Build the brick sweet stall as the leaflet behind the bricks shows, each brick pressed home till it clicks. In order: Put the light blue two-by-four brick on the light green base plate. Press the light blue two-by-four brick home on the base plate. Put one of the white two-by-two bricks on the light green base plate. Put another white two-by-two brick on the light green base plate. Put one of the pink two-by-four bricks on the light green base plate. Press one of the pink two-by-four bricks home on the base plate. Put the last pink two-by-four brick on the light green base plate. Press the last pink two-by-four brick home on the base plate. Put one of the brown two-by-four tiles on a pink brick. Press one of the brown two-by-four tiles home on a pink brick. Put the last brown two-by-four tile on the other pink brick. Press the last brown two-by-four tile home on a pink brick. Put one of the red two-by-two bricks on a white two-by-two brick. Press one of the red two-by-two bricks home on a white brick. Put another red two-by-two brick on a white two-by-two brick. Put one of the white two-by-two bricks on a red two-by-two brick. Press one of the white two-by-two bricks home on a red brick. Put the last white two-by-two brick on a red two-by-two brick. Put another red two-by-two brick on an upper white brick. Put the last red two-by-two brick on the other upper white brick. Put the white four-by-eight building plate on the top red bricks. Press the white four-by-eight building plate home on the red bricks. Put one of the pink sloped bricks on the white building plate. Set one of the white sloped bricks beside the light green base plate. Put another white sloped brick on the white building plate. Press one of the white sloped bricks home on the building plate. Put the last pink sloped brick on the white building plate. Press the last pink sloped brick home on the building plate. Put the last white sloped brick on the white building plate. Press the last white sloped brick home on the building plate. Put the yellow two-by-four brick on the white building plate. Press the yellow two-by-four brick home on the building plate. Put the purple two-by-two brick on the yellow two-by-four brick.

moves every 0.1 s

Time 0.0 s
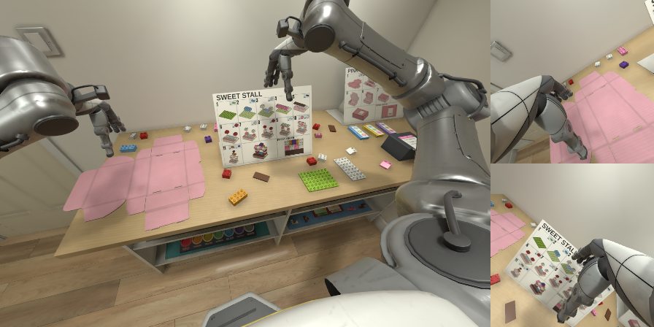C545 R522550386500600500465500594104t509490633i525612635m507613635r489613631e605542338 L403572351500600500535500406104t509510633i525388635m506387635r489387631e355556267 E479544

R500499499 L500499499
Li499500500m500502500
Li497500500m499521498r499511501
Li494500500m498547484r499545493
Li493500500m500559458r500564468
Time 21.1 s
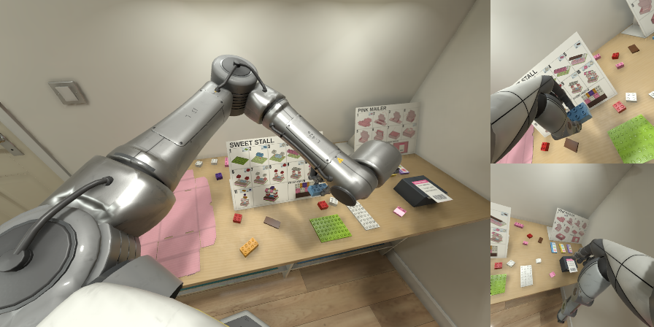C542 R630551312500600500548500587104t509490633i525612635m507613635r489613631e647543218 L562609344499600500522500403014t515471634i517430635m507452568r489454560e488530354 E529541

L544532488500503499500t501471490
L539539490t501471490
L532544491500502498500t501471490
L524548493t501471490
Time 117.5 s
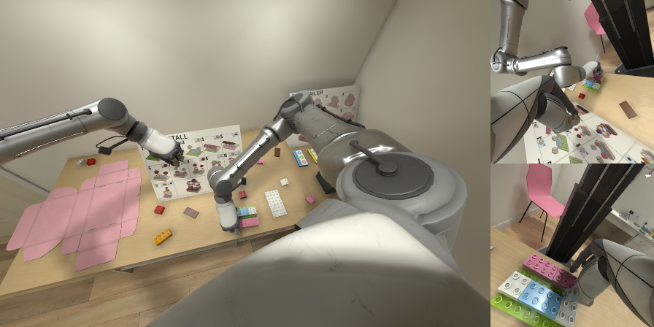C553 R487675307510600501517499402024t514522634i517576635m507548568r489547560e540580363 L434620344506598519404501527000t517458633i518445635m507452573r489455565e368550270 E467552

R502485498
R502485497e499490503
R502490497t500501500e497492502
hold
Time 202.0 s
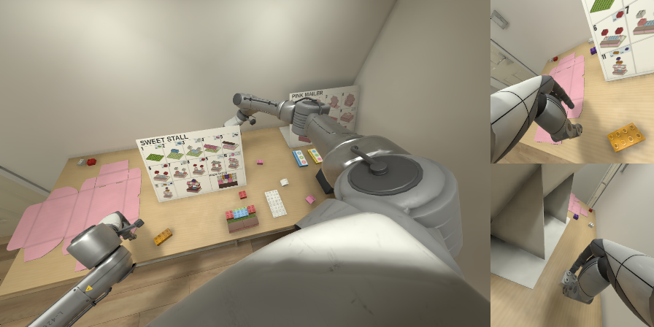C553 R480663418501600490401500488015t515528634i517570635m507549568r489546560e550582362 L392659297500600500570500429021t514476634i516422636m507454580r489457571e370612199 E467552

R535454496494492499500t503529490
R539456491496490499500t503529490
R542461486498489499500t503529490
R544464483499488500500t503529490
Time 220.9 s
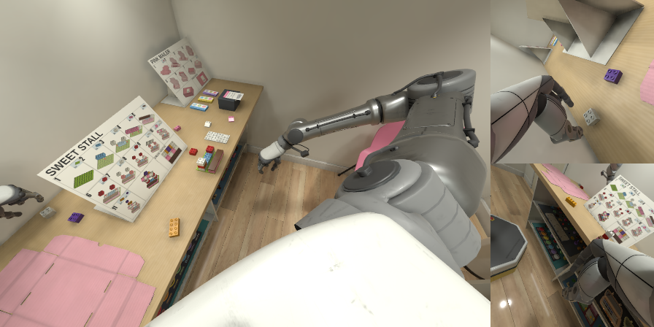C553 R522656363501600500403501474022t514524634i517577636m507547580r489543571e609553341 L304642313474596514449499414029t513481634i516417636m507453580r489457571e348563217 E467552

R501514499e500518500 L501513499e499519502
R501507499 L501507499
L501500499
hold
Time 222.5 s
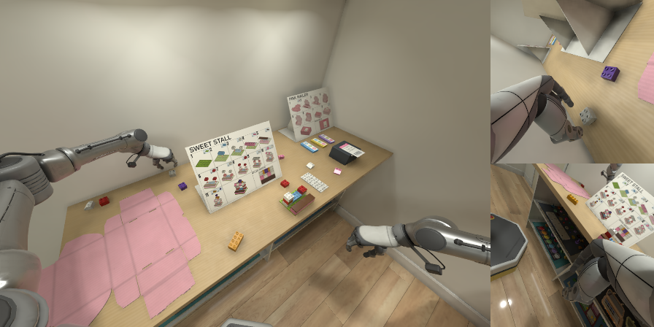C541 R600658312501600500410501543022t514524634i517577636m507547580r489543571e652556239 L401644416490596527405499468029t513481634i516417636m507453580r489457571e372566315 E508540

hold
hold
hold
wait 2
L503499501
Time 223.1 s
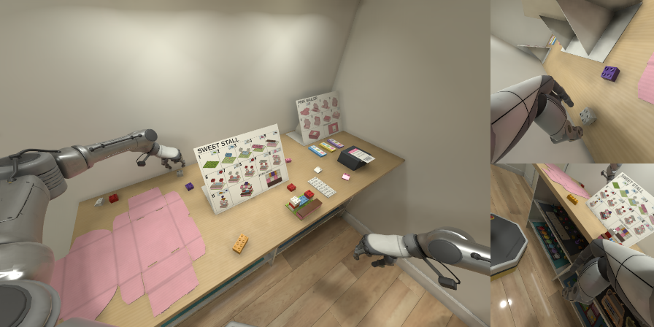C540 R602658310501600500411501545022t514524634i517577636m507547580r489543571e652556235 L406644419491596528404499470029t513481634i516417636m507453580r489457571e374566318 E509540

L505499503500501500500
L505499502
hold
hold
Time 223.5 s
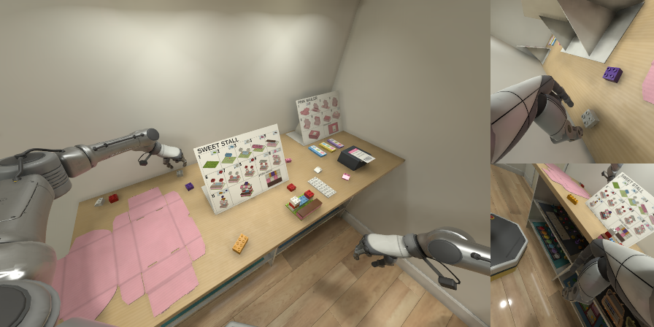C540 R602658309501600500411501545022t514524634i517577636m507547580r489543571e652556235 L407644420491596528404499471029t513481634i516417636m507453580r489457571e376567319 E509540

hold
hold
L499505499
L499511499
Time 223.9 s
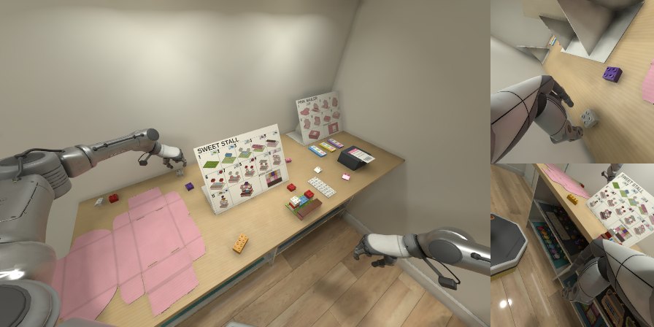C540 R602658310501600500411501545022t514524634i517577636m507547580r489543571e652556235 L407645420491596528404499471029t513481634i516417636m507453580r489457571e376567320 E509540

L500517499501500499500
L500519499
L499518498
L500513498
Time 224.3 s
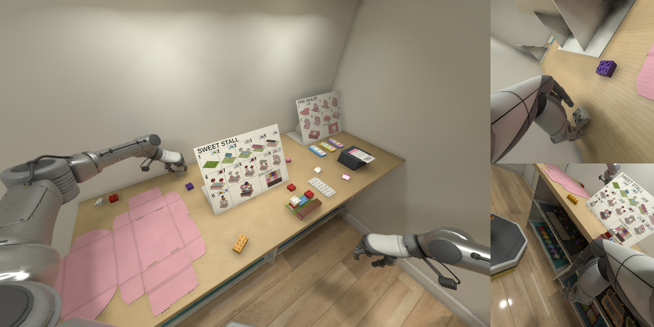C540 R602658310501600500411501545022t514524634i517577636m507547580r489543571e652556235 L407652420492596528404500471029t513481634i516417636m507453580r489457571e378573320 E509540

L500507499
L500504499
hold
hold
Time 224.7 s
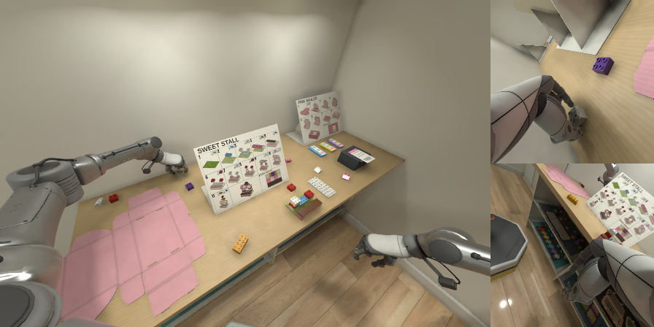C540 R602658309501600500411501545022t514524634i517577636m507547580r489543571e652556235 L407655420492595528404500471029t513481634i516417636m507453580r489457571e379574320 E509540

Lt500497500i500503500
Lt501494500i500506500
Li500506500
Li500506499
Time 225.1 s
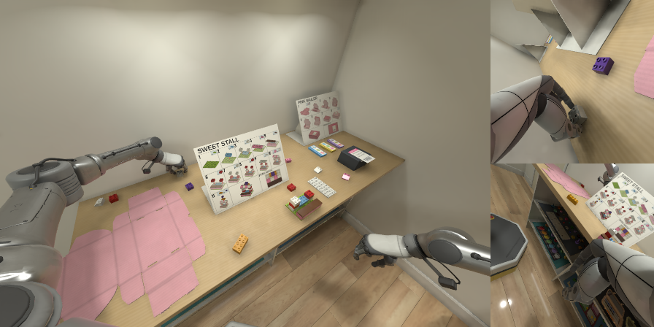C540 R602658310501600500411501545022t514524634i517577636m507547580r489543571e652556235 L407655420492595529404500471021t514475634i516423636m507453580r489457571e379574320 E509540

Lt500497500i500507499
Lt500497500i500506500
Lt500497500
Lt501496500i500501500
Lt500495499i501506498
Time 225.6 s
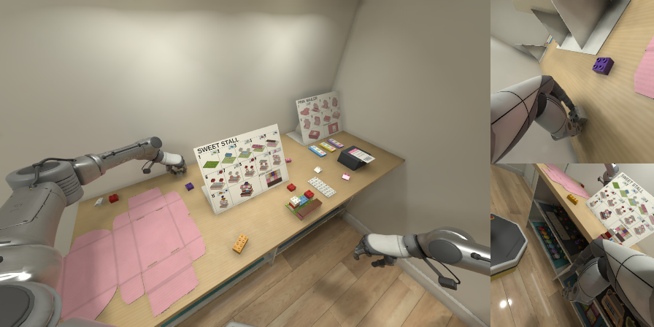C540 R602658310501600500411501545022t514524634i517577636m507547580r489543571e652556235 L407655420492595529404500471016t515473634i516428636m507453580r489457571e379574320 E509540

Lt501484496i502517495m500500497r500499498
Lt502474491i504527490r500500497
Lt503472490i505527489m500500496r500500497
Lt503471490i505528489m500500497r500500497
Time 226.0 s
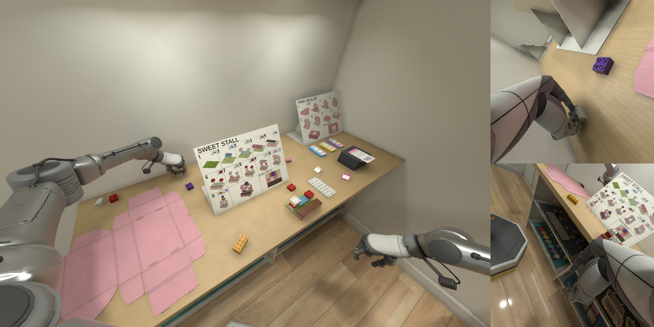C540 R602658310501600500411501545022t514524634i517577636m507547580r489543571e652556235 L407655420492595528404500471013t515471634i516430635m507453577r489457568e379574320 E509540

Lt503472490m500500497r500500497
Lt503472490m500500497r500500497
Lt503472490m500500497r500499497
Lt503472490m500500497r500499497
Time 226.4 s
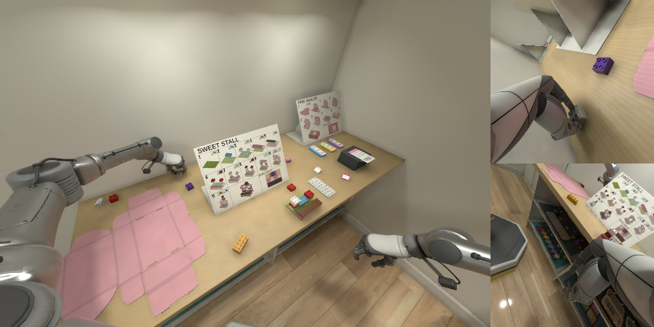C540 R602658310501600500411501545022t514524634i517577636m507547580r489543571e652556235 L407655420492595528404500471013t515471634i516430635m507453573r489456565e379574320 E509540

L500497499t503472490m500500497r500499497
L501490498t503472490m500500497r500499497
L502482495t502472490m500499497
L506477485500499500500t502472490r500499499e484479491
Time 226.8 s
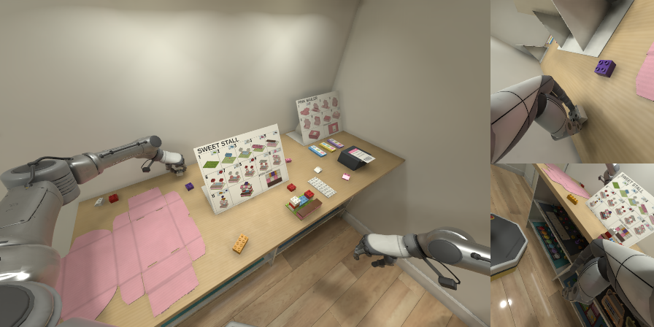C540 R602658309501600500411501545022t514524634i517577636m507547580r489543571e652556235 L407652419492595529404500471013t515471634i516430635m507453570r489455561e377572319 E509540

L512477472t502472490m500499498r500498499
L518481459t503472490m500499499
L522486451500499500500t503472490
L523490447t503472490
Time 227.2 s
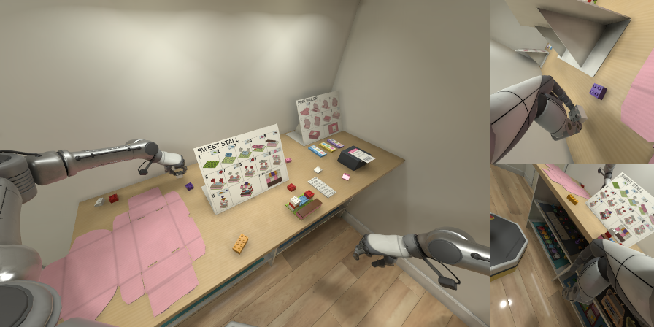C540 R602658310501600500411501545022t514524634i517577636m507547580r489543571e652556235 L414644405490595529405499470014t515471634i517430635m507452568r489453560e366560310 E509540

L524493446t503472490
L524496446499499499500t502472490
L525497446t502472490
L526498446t502472490
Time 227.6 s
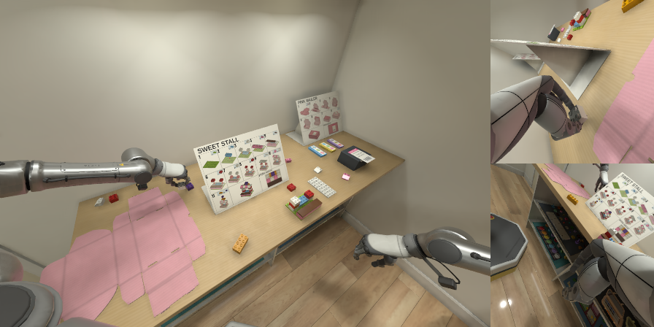C540 R602658310501600500411501545022t514524634i517577636m507547580r489543571e652556235 L424642383490595528405499468014t515471634i517430635m507451568r489453560e358554299 E509540

L527498446500499499500t502472490
L527499448t502472490
L530499451500499499500t502472490
L534498453500498499500t502472490
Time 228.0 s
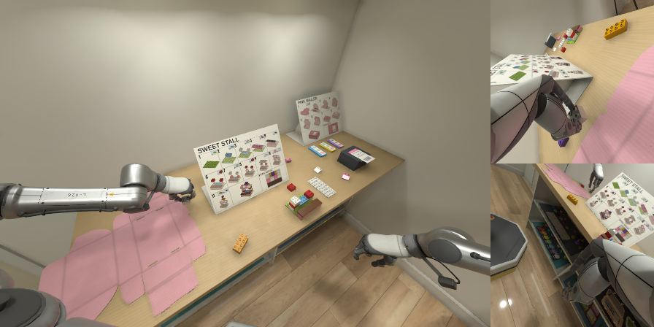C540 R602658310501600500411501545022t514524634i517577636m507547580r489543571e652557235 L435641362490595528406500467014t515471634i517430635m507451568r489453560e353559291 E509540

L537498456t502472490
L541498459499498500500t502472490
L543498464499498500500t502472490e511535511
L539498472500498500500t502472490e515533515
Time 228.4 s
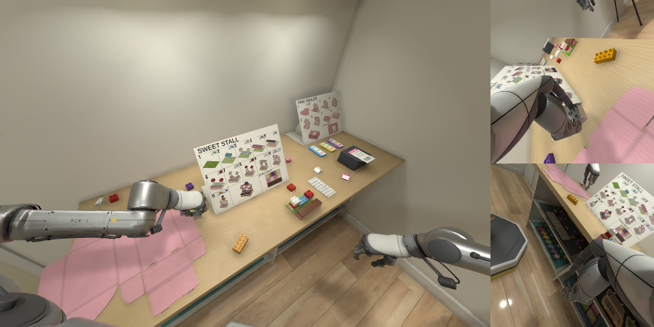C540 R602658310501600500411501545022t514524634i517577636m507547580r489543571e652557236 L452640345489596527407500464014t515471634i517430635m507451568r489453560e355572291 E509540

L534498479t502472490
L532498482500499500500t502472490e519511527
L533498484499499500500t502472490e525481547
L535498487499498500500t502472490e532464559
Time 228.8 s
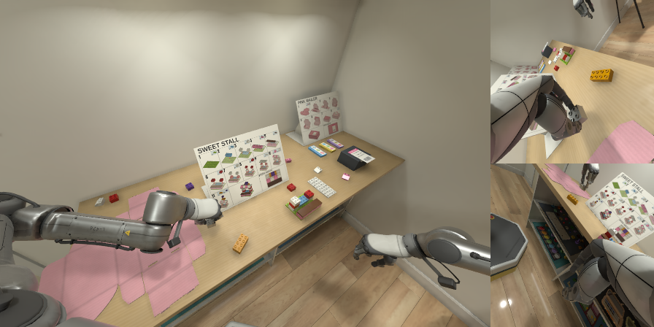C540 R602658310501600500411501545022t514524634i517577636m507547580r489543571e652557236 L466640337488595527408500462014t515471634i517430635m507451568r489453560e363576303 E509540

L536498488500498500500t502472490e539467558
L541497489500498500500t502472490e548486552
L549496490499497500500t502472490e554508546
L555497492499497500500t502472490e561519541
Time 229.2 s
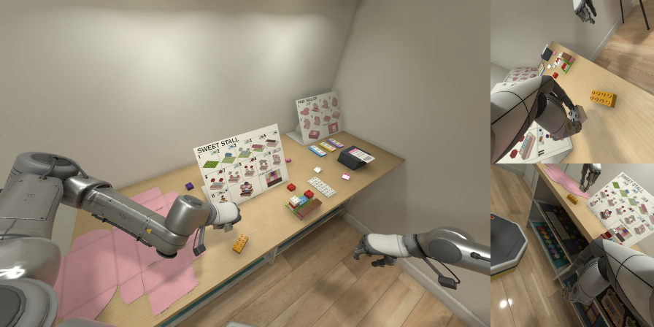C540 R602658310501600500411501545022t514524634i517577636m507547580r489543571e652556235 L483639333487596527409500459014t515471634i517430635m507451568r489453560e381570324 E509540

L557497496500497500500t502472490e564521535
L558496499500497500500t502472490e565516530
L558496501500497500500t502472490e565512525
L557496503500497499500t502472490e563507520
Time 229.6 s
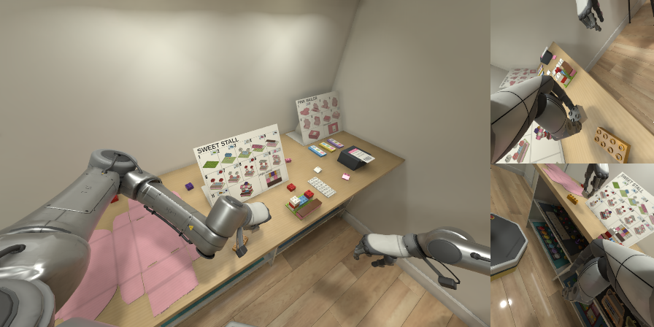C540 R602658310501600500411501545022t514524634i517577636m507547580r489543571e652556235 L507638332486596526411499454014t515471634i517430635m507451568r489453560e408577337 E509540

L556496505500497499500t502472490
L555496509501497499500t502472490
L555496512501498499500t502472490
L554496516501498499500t502472490e552497504
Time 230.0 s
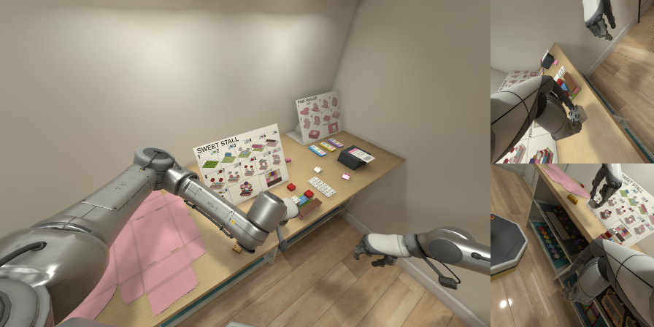C540 R601658310501600500411501545022t514524634i517577636m507547580r489543571e651556235 L530637336485596525413499451014t515471634i517430635m507451568r489453560e433579342 E509540

L553495520500498499500t502472490e549493502
L549495527500497499500t502472490
L545496533t502472490
L539496540501498499500t502472490
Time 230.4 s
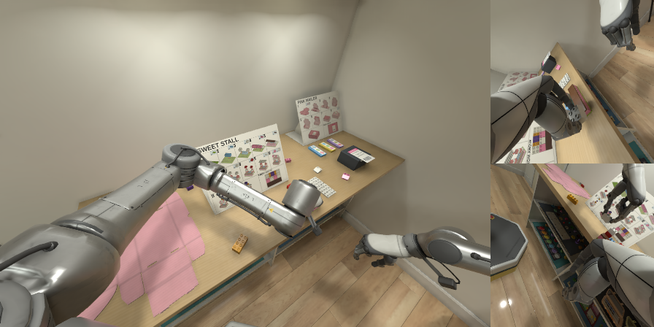C540 R601658310501600500411501545022t514524634i517577636m507547580r489543571e651556235 L551636346483596524415498448014t515471634i517430635m507451568r489453560e451576342 E509540

L532496546t502472490e528491498
L527497549t502472490e524492497
L524498550501500499500t502472490e524493496
L520501545501499499500t502472490e523498494
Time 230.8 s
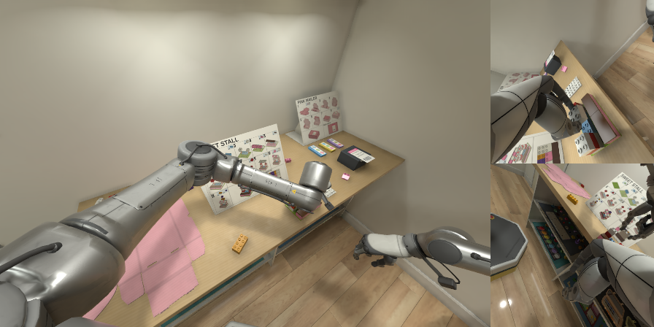C540 R601658310501600500411501545022t514524634i517577636m507547580r489543571e651556235 L564635365483596523416498446014t515471634i517430635m507451568r489453560e463572340 E509540

L516503539t502472490e522502493
L510508527t502472490e516506493
L504513515t502472490e508509494
L499512506t502472490e504510496
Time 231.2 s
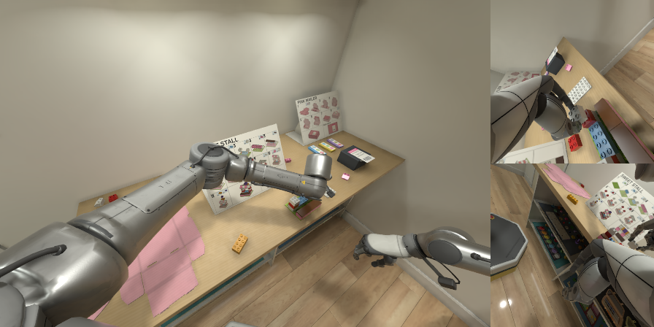C540 R601658310501600500411501545022t514524634i517577636m507547580r489543571e651556235 L570638376483596523416498446014t515471634i517430635m507451568r489453560e470573338 E509540

Lt502472490e501505498
L498500500t502472490
Lt502472490
Lt502472490
Lt502472490
Lt502472490
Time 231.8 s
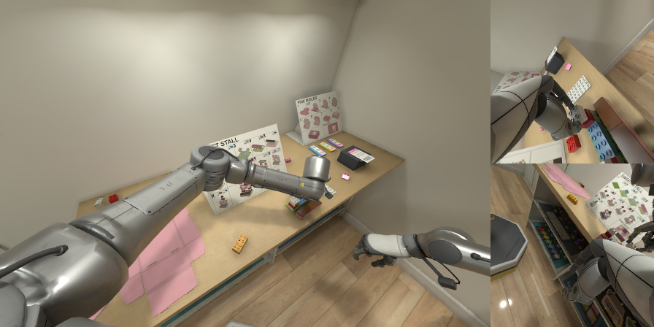C540 R601658310501600500411501545022t514524634i517577636m507547580r489543571e651556235 L570640377483596524416499446014t515471634i517430635m507451568r489453560e470575338 E509540

L497499500t502472490
Lt502472490
Lt502472490
Lt502472490
Lt502472490
Lt502472490
